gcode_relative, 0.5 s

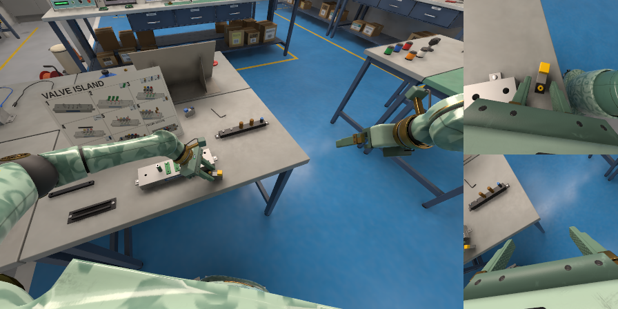R 511 -297 241, 54 12 -83, 20 -98 -1, 110. L 477 142 36, 7 -61 -79, -99 -11 0, 38. Base. Camera 136 11 601, 61 9 -78, 15 -99 0

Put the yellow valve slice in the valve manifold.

T2 G91 G1 X0.1 Y-0.3 Z3.6 A0.0 B0.0 C0.0 S0.4
